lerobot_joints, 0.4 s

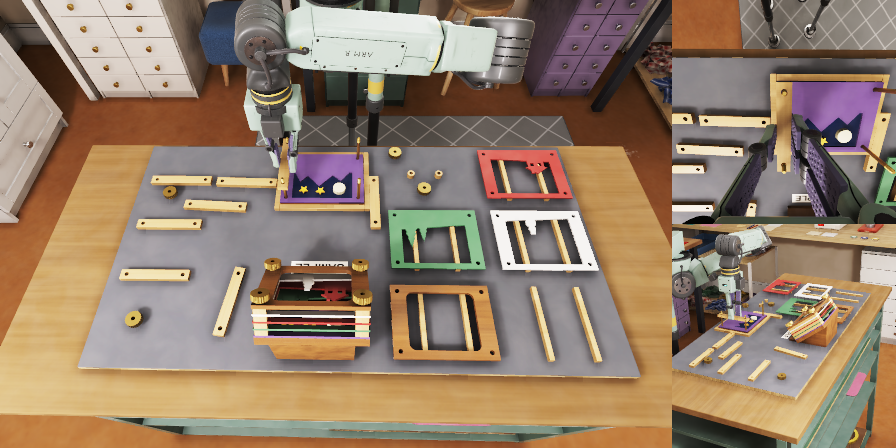R joints -41 107 62 131 58 99 97, 489 -156 945, 0 0 -100, 24 97 0, 17. Torso joints 578. Base. Camera 997 -160 1508, -52 10 -85, 22 98 -2
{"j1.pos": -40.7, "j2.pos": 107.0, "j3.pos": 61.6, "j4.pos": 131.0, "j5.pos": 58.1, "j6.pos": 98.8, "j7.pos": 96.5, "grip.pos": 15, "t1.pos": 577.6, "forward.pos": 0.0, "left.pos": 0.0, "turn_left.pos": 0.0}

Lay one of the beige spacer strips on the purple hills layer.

{"j1.pos": -40.7, "j2.pos": 106.3, "j3.pos": 62.8, "j4.pos": 131.9, "j5.pos": 59.3, "j6.pos": 98.1, "j7.pos": 96.3, "grip.pos": 10, "t1.pos": 577.6, "forward.pos": -0.1, "left.pos": 0.0, "turn_left.pos": 0.0}
